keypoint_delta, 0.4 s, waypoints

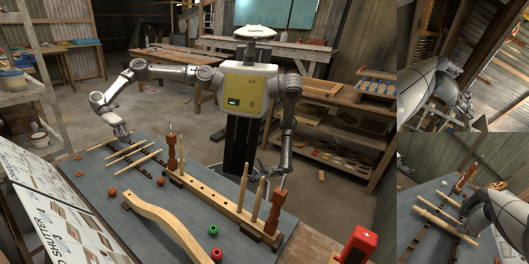R -349 548 881, 22 95 -21, 72 -31 -62, 27, tips 15 29 134, 26 72 136, 7 72 136, -11 43 71. L 335 760 951, -63 -77 -10, 50 -50 70, 104, tips 9 10 133, 25 -112 135, 6 -113 135, -11 -113 131. Base. Camera 1395, 1 49 87, 100 -2 0

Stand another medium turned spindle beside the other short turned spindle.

R498551498497501509503500502t500500500i500500500r500500500 L500500500 B500500500
